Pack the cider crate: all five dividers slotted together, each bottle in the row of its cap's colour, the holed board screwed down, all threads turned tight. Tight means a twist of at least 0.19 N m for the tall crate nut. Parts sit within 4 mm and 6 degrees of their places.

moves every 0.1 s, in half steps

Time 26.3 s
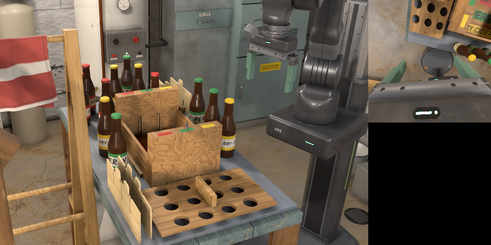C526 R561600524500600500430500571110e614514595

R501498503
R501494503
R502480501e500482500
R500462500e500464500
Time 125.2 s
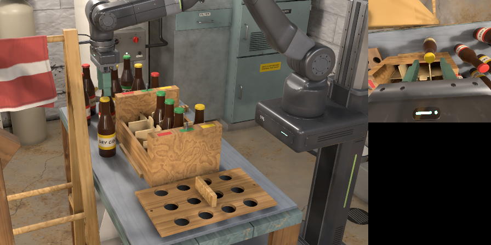C526 R448624560500600500457500590048e534535575

R502534500
R502548500
R502548500
R502538500
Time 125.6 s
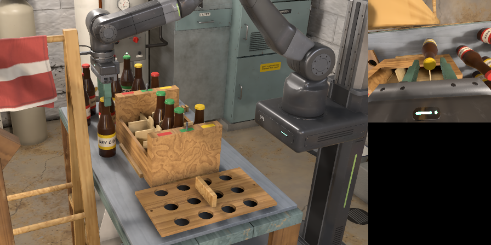C526 R448633560500600500457500590048e532538575

R502528500
R502514500
hold
hold
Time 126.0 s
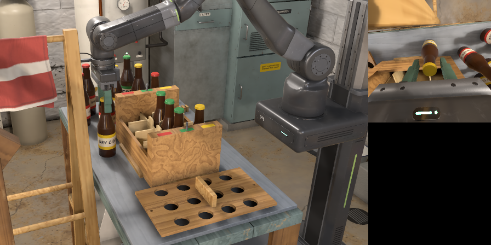C526 R448637560500600500457500590048e531539574

R502498500500500500460
R502498500500500500460
R502498500500500500460
hold
R502498500500500500460
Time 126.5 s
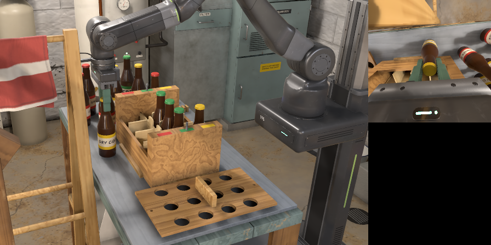C526 R448637560500600500457500590029e531539574

hold
R504488501
R506468501
R508438501
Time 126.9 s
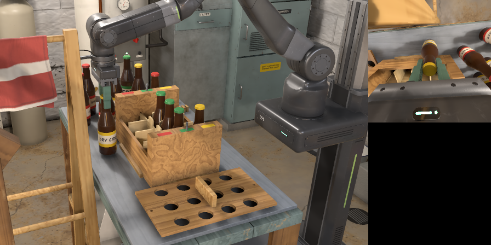C526 R448633560501600500457500590029e532538574

R512408500500500502500
R518394500
R528390500
R542392501
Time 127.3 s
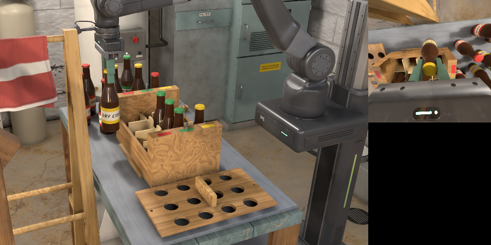C526 R453612560500600500457500590029e540529577

R554396501
R566404500
R575410499
R583418500
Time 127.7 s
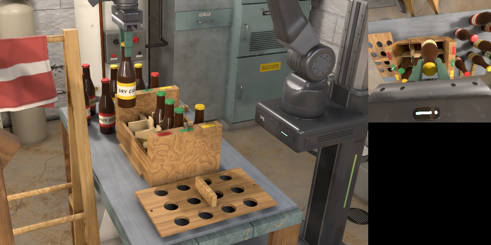C526 R465594560500600500457500590029e554518580

R589424501
R595434502
R602446503
R609462502
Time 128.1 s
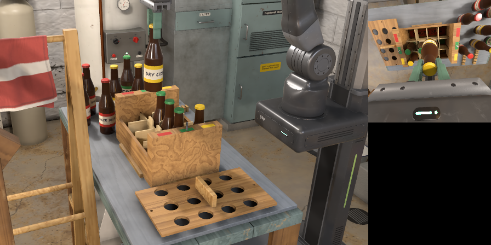C526 R487580560500600500457500590029e573507586

R613474500
R607502501
R593538502
R564572502
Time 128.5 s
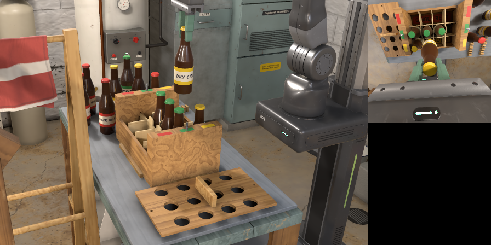C526 R508584560499600500457500590029e591501593

R536592501
R514590500
R506570501
R506540501
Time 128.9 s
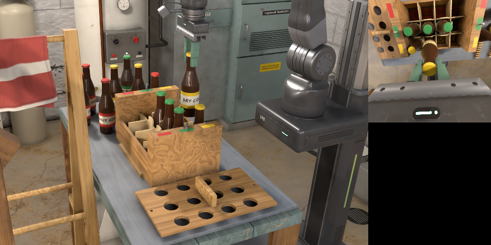C526 R511602560500600500457500590029e589502591

R504514501
hold
hold
hold
R500506502
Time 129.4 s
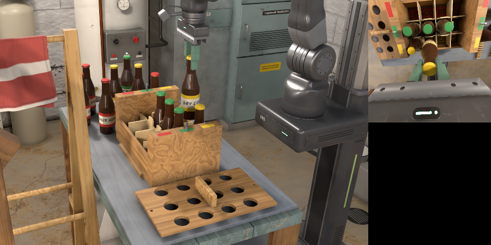C526 R511603560500600500457500590029e588502590

R500516500
R500530500
R502542500
R502558502
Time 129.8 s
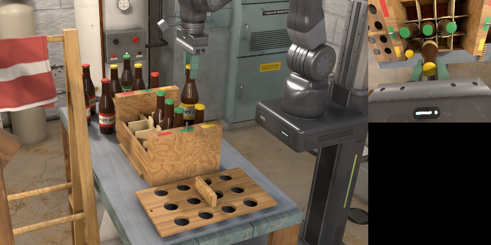C526 R511611560500600500457500590029e585503588

R502570500
R502578500
R502574500
R502560502
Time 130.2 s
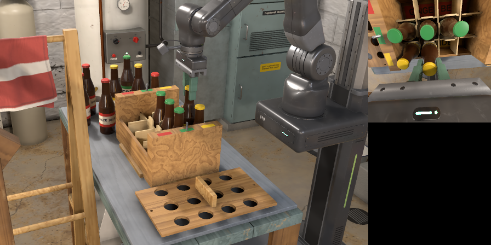C526 R511628560500600500457500590029e577506583

R502544502
R504530502
R504520502
R502508500
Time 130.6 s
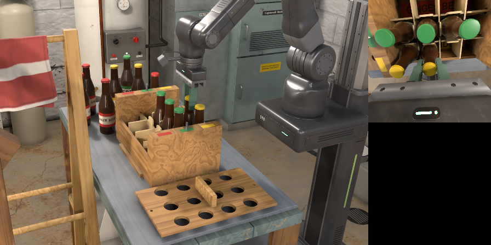C526 R511635560500600500457500590029e572509580

hold
hold
hold
R502500502500500500519
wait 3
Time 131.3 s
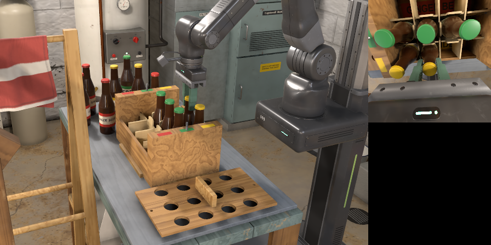C526 R511634560500600500457500590029e572509580

hold
hold
R502486500
R502464502
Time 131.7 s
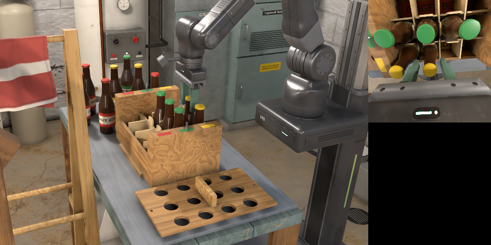C526 R511634560500600500457500590048e572509580

R497438510
R491418521
R481424542
R469450569
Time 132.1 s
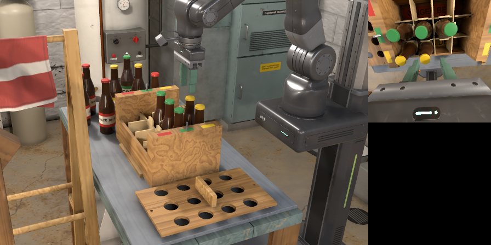C526 R509621563500600500457500590048e580505587

R457482587
R454502593
R454514593
R454516593
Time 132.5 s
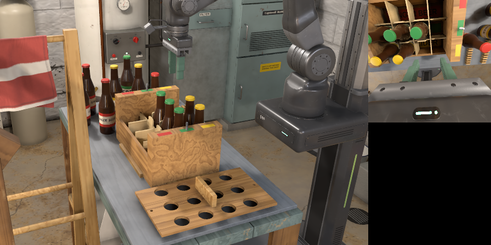C526 R499618584500600500457500590048e574506592

R452516595
R454516593
R456516591
R456514589
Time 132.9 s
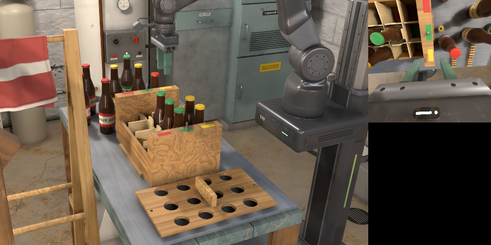C526 R489621604500600500457501590048e564509598

R462512578
R473508557
R486504532
R496500514
